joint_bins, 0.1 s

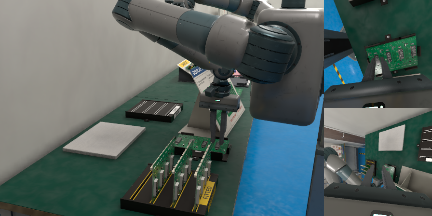R joints 111 64 -93 113 -45 67 46, 510 -199 368, -1 71 -71, 1 -71 -71, 30. L joints 104 -11 -118 136 -104 59 61, 259 -55 51, 0 -1 -100, 100 5 0, 20. Torso joints 668. Base. Camera -68 1005 516, 44 -85 -30, -89 -46 1

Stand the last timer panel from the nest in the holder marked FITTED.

128 128 128 128 128 128 128 59 134 128 126 125 135 122 85 40 128 128 128 128
